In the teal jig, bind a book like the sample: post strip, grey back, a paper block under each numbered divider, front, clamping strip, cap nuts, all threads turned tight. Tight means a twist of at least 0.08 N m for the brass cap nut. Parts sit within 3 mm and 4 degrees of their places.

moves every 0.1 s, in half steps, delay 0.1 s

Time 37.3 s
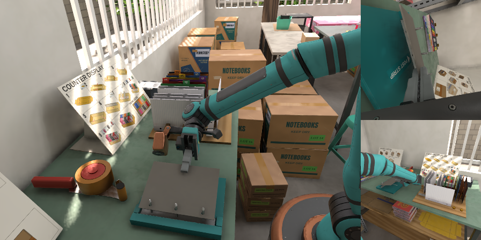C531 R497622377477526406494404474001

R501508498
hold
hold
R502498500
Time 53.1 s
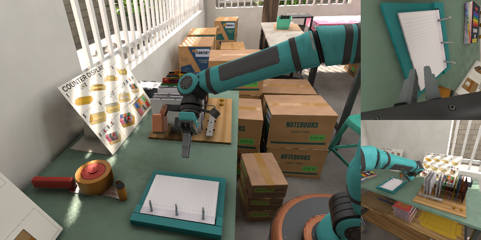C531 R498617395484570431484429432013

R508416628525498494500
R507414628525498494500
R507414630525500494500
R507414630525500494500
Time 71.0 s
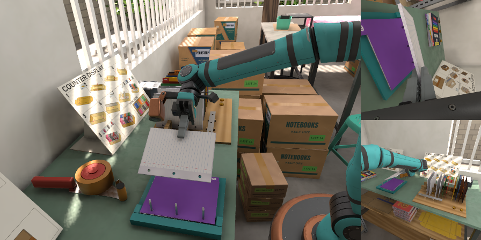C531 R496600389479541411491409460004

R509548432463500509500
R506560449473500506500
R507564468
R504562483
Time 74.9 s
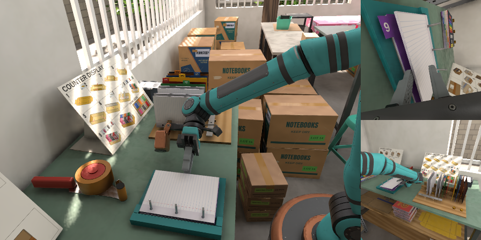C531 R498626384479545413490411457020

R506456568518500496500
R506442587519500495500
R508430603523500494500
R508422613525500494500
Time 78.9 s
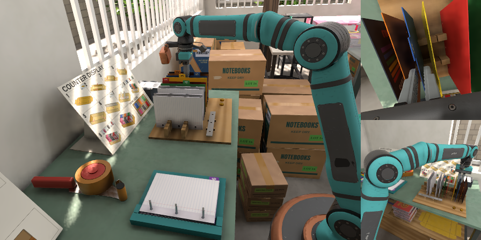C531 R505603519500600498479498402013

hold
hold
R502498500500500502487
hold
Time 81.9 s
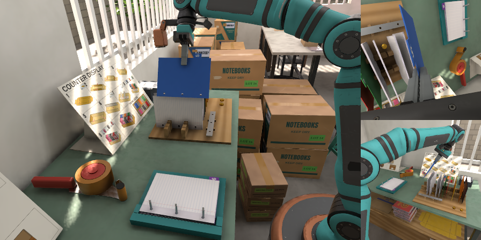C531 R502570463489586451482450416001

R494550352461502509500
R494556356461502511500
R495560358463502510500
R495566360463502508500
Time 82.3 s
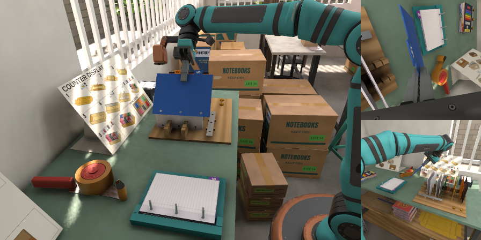C531 R500577440485574435484433428001

R495566360465500508500
R495568362465500508500
R495568362465502508500
R496566364465502508500
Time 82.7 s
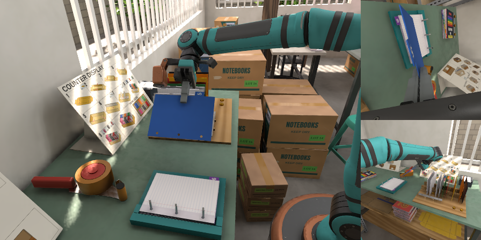C531 R499587419482560422487420442001

R496568364463502508500
R495568366465502508500
R496568367465502508500
R496568380469502507500
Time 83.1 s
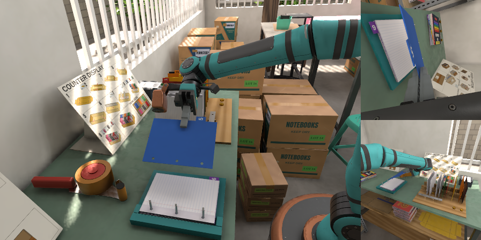C531 R498598398479543412490410458001

R496568396473502506500
R498564422479502505500
R499556447
R501538469492500502500
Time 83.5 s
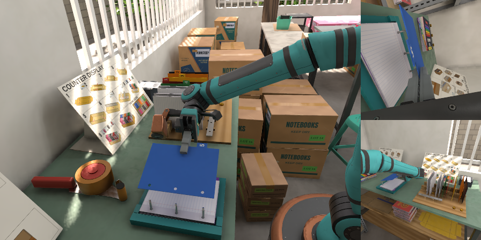C531 R497608381478528407493404473001

hold
hold
hold
hold
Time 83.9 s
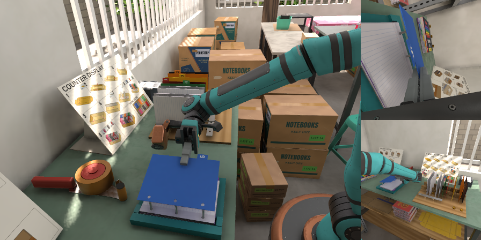C531 R497613377477525406494403476001

R503502497
R503504497
R504510499499500502500
R502516500
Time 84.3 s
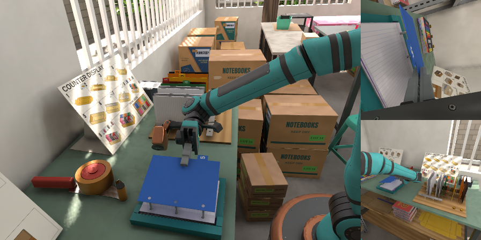C531 R497614377477525406494403476001

R502522500
R502528500
R503530497
R503532497
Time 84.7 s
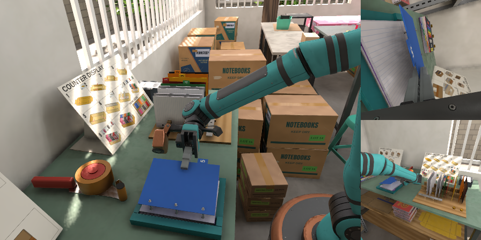C531 R497618377477524406495403477001

R503530497
R502526500
hold
R502508500
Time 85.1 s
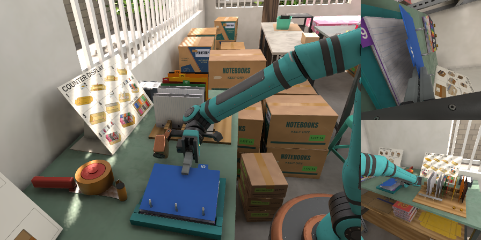C531 R497623377477524406495403477001

hold
hold
hold
R501498498500500500534
hold
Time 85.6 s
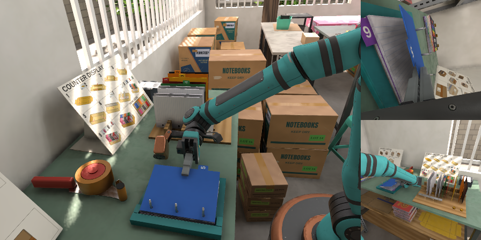C531 R497624377477524406495403477001

hold
hold
R502498500502500500500
R503498505508500498500
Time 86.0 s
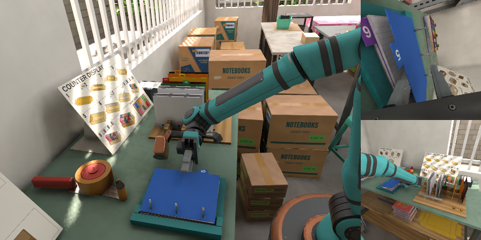C531 R497624377477524406495403477035

R504498509514500497500
R506498517521500495500
R507500521527500493500
R508500525531500493500
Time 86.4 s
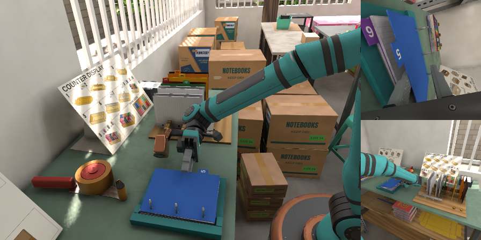C531 R498624378478529407493404472035

R508502525534500494500
R508500523530500495500
R506498523528500495478
R503486532525500494500
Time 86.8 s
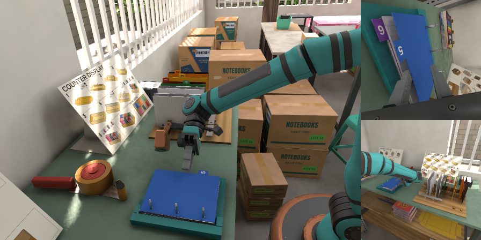C531 R499624382479545413490411456035

R501470547525500494500
R498450570531500493500
R495434592537500491500
R493420611543500490500
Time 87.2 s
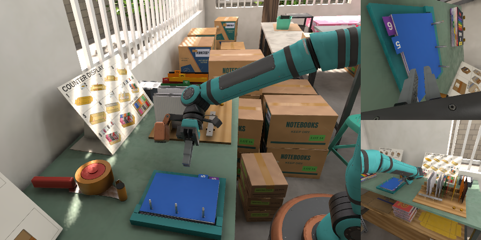C531 R499621389481557420487418445013

R492414621547498489500
R493412627549498489500
R492414631551498488500
R492420633551498488500
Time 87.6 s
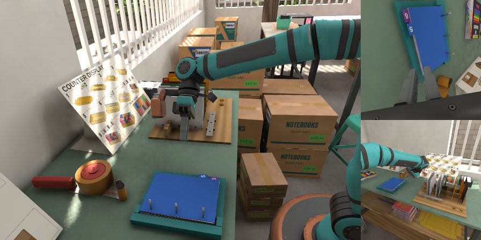C531 R497609407485575435483434427013

R492430635553498488500
R492444637553500488500
R492456639553500488500
R492464639553498488500
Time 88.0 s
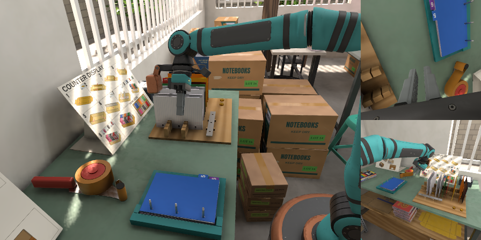C531 R496598428490590458480457412013

R492468637553498488500
R493478626549498489500
R494490612543498491500
R498504584533498493500
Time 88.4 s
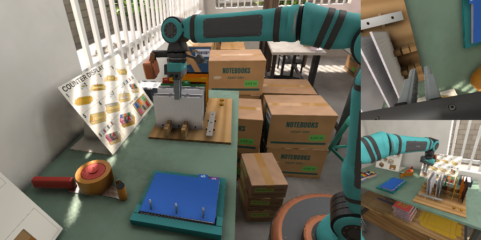C531 R494593449496599483479483404013

R499514560523498495500
R501516533516500497500
R501508516
hold
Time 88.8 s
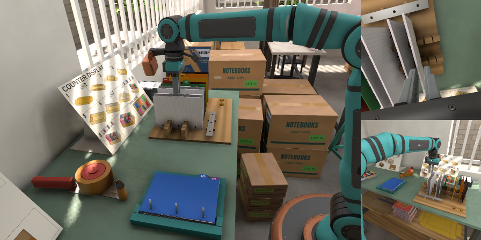C531 R494594460500600498479498402013

hold
hold
R502498498
R502500498
R502512498
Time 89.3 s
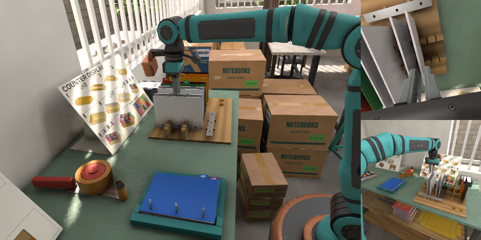C531 R494595461500600500479500402013

R502524498
R502536500
R502540500
R502540500
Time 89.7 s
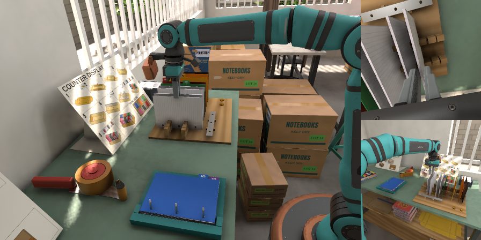C531 R493599461500600500479500402013

R502538498
R502526498
hold
hold
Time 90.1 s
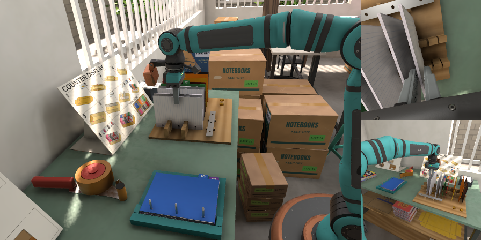C531 R493605461500600500479500402013

R502498498500500500487
hold
hold
R502498500
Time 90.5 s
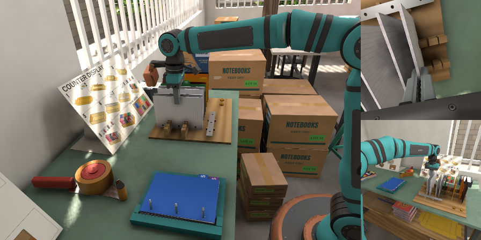C531 R493605461500600500479500402004

R502494500
R502480500
R503460497
R503432495498500500500
R504412489496500501500
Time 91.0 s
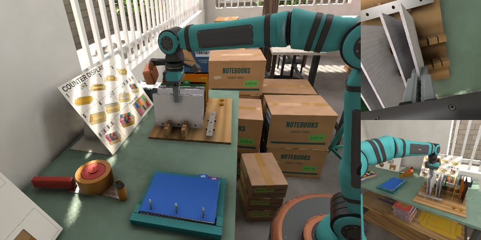C531 R493602461500600500479500402004

R503404477491500504500
R503410458483500506500
R505426436471500506500
R505444419463500508500
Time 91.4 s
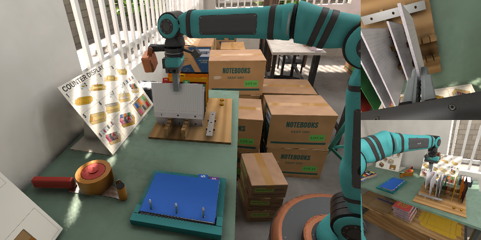C531 R494589458498600495479494402004

R506462403457500509500
R506472392453500510500
R506478386449500511500
R506480386447502511500
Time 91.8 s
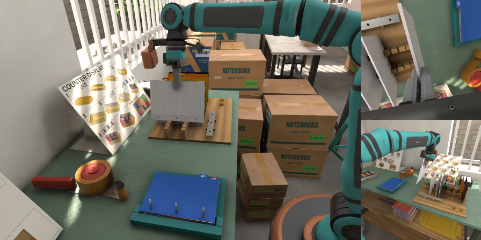C531 R494583443494596473480472406004

R506484386448502513500
R506488386448502513500
R508504386447502512500
R506520386447500512500
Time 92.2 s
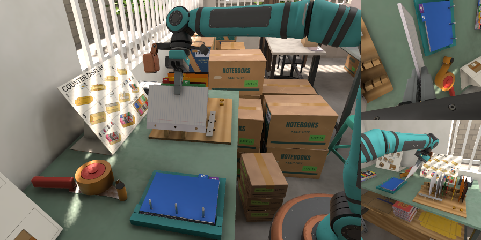C531 R495581424487583445482444419004

R507542386447500512500
R506564388447500512500
R508580388447502512500
R507588390449502511500
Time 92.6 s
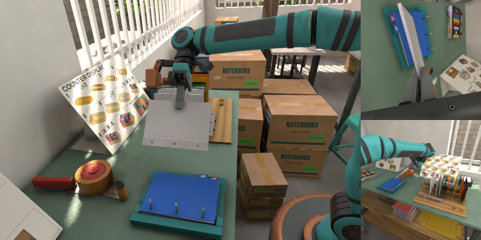C531 R495588409483566427486425435004

R509592390449502511500
R509592392449502511500
R508590396451502511500
R509586402453502511500
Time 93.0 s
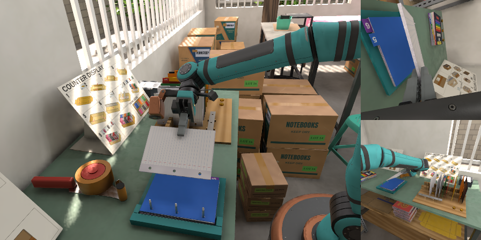C531 R496602392479543412491410458004

R508574416459502509500
R507560433467502508500
R506540455479502505500
hold
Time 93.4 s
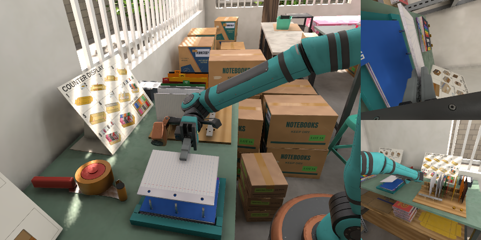C531 R497613380477522405495403478004

hold
R503500495
hold
hold
hold
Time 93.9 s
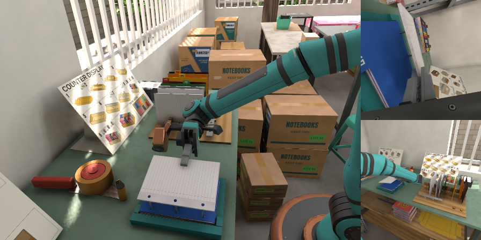C531 R497615378476519405496402481004

R501502498498498500500
R501504498
R501510498
R501514498
R502520500
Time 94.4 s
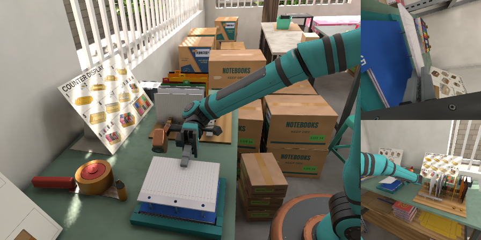C531 R497616378477519404496402482004

R502526500
R502530500
R501532498
R501528498
